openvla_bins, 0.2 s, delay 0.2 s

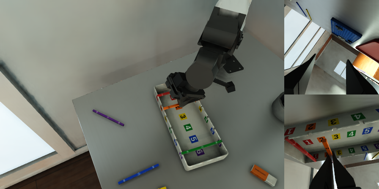R 123 29 621, -45 61 65, 28 79 -55, 5. L 310 305 316, -89 33 31, 28 94 -18, 75. Camera 584, -4 -57 -82

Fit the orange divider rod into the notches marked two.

128 128 132 128 129 126 0 128 128 128 128 128 128 255
